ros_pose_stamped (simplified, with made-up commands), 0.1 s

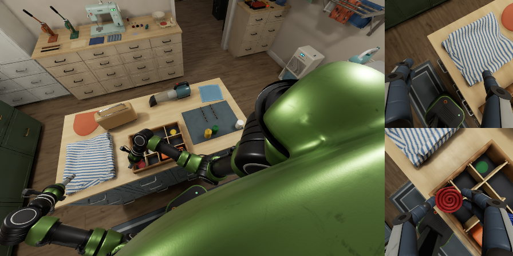R 477 110 147, 33 26 -91, 63 -77 1, 45, tips 0 -30 145, 12 31 147, -12 32 147. L 467 435 244, 40 32 -86, 63 -77 1, 126, tips 0 75 145, 12 -74 147, -12 -74 147. Base. Head -34 60. Camera 90 -37 933, 41 -28 -87, -56 -83 0
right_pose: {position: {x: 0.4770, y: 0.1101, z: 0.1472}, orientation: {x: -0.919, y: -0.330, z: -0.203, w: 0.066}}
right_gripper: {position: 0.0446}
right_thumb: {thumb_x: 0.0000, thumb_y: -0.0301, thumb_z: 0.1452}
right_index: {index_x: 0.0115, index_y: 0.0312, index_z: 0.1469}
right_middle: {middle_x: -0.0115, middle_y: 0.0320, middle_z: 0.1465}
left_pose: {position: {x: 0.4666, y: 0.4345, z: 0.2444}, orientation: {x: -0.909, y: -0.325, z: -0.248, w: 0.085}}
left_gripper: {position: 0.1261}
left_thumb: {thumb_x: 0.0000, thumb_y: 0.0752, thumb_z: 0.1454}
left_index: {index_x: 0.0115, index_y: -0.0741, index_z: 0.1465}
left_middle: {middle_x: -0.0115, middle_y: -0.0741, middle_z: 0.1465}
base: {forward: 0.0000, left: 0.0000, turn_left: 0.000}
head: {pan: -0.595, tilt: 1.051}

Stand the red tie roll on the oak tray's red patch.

right_pose: {position: {x: 0.4755, y: 0.1159, z: 0.1298}, orientation: {x: -0.916, y: -0.337, z: -0.202, w: 0.074}}
right_gripper: {position: 0.0300}
right_thumb: {thumb_x: 0.0000, thumb_y: -0.0191, thumb_z: 0.1426}
right_index: {index_x: 0.0115, index_y: 0.0214, index_z: 0.1450}
right_middle: {middle_x: -0.0115, middle_y: 0.0221, middle_z: 0.1446}
base: {forward: 0.0002, left: 0.0000, turn_left: 0.000}
head: {pan: -0.593, tilt: 1.051}
